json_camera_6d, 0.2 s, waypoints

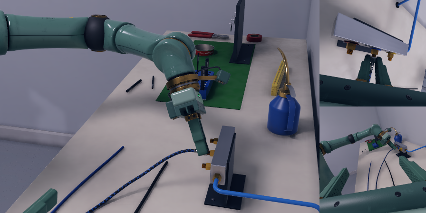R -189 98 562, 36 -34 87, 92 25 -29, 110. L 87 87 924, 27 95 -14, -23 -8 -97, 12. Camera 568, -1 -90 -43
{"right": {"position": [-0.189, 0.098, 0.562], "rotation": [0.117, -0.906, -0.406, 0.924, 0.249, -0.290], "gripper": 0.110}, "left": {"position": [0.087, 0.087, 0.924], "rotation": [0.934, -0.299, -0.194, -0.228, -0.082, -0.970], "gripper": 0.012}}

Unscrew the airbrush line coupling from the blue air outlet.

{"right": {"position": [-0.190, 0.098, 0.561], "rotation": [0.117, -0.906, -0.406, 0.924, 0.249, -0.290], "gripper": 0.110}, "left": {"position": [0.085, 0.089, 0.926], "rotation": [0.959, -0.270, -0.090, -0.183, -0.344, -0.921], "gripper": 0.000}}
